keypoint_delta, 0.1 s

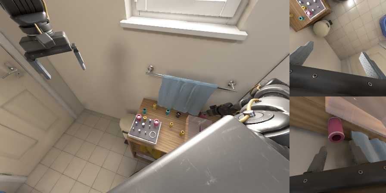R 521 776 494, -19 87 46, -93 0 -38, 54. L -297 241 337, 0 100 0, -88 0 -47, 110. Base. Camera 867, 0 76 65, 100 0 0

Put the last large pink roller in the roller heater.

R500504499500500501500500501 L500500500 B500500500
